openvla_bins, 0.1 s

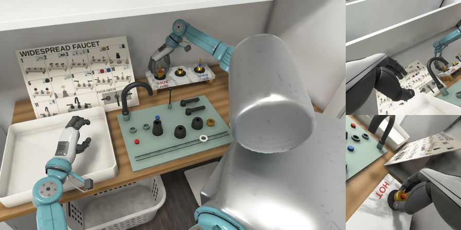R -59 -202 1112, -1 73 69, -96 18 -21, 27, tips 15 26 124, 21 68 125, 4 69 125. L -275 54 751, 15 -20 97, 7 98 20, 40, tips 15 -19 124, 21 -75 125, 4 -74 125. Base. Camera 709, 2 -73 -69

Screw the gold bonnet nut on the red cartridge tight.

128 128 128 128 153 152 32 128 128 128 128 128 128 128 128 128 128 128 128 128 128 128 107 128 128 128 128 128 128 128 128 128 128 128 128
